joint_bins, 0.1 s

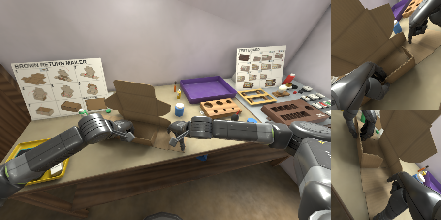R joints 66 55 -81 124 38 -64 57, 439 -156 13, 1 -1 -100, 94 34 1, 71, tips 16 -13 122, 15 103 124, 6 43 75, -10 40 66, -21 39 60. L joints 62 36 -67 114 43 -75 41, 470 62 43, -1 1 -100, -87 50 1, 1, tips 16 -45 120, 21 -60 123, 4 -63 123, -12 -64 122, -28 -66 109. Torso joints 249. Base. Camera 113 -20 540, 70 -18 -69, -23 -97 2

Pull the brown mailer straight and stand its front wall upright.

128 128 128 128 128 128 128 148 128 128 128 128 128 128 128 128 128 128 128 128 128 128 128 128 128 128 128 128 128 128 0 128 125 127 128 131 127 128 130 128 128 129 128 128 129 128 128 128 128 128
